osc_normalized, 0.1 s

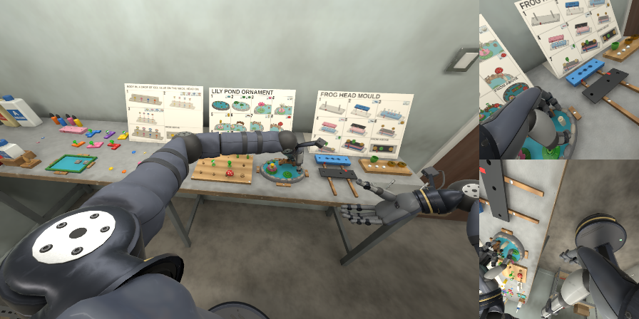R 557 -62 129, -21 98 -4, -9 -6 -99, 96, tips 15 -12 123, 21 106 124, 4 106 125, -13 107 122, -28 104 102. L 683 125 53, 8 -32 -94, -97 -24 0, 30, tips 15 -16 124, 15 -77 125, 7 -43 74, -10 -41 66, -22 -39 59. Base. Head 35 42. Camera 119 48 548, 61 43 -67, 57 -82 0

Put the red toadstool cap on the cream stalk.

[0.000, 0.000, 0.000, 0.000, 0.000, 0.000, -1.00, 0.000, 0.000, 0.000, 0.000, 0.000, 0.000, 0.000, 0.000, 0.000, 0.000, 0.000, 0.000, 0.000, 0.000, 0.000, -0.038, 0.050, 0.055, 0.000, 0.000, 0.035, 0.38, 0.000, 0.000, 0.000, 0.000, 0.000, 0.000, 0.000, 0.000, 0.000, 0.000, 0.000, 0.000, 0.000, 0.000, 0.000, 0.000, 0.000, 0.000, 0.000, 0.000]
